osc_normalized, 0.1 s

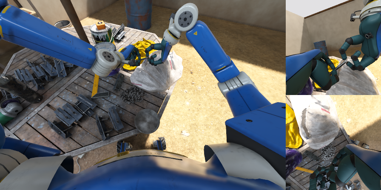R 539 -50 302, 22 87 -44, -26 -38 -89, 2, tips 18 34 106, 18 58 108, 7 44 68. L 554 -21 278, 23 -58 -78, -95 5 -32, 0, tips 17 -37 106, 19 -53 109, 7 -45 62. Camera 122 -5 635, 53 -4 -85, -7 -100 0

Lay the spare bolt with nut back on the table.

[-0.001, 0.001, 0.006, 0.072, 0.279, -0.141, 1.00, 0.000, 0.000, 0.000, 0.000, 0.000, 0.000, 0.000, 0.000, 0.000, 0.000, 0.000, 0.000, 0.000, 0.000, 0.000, 1.00, 0.000, 0.000, 0.000, 0.000, 0.000, 0.000, 0.000, 0.000, 0.000]
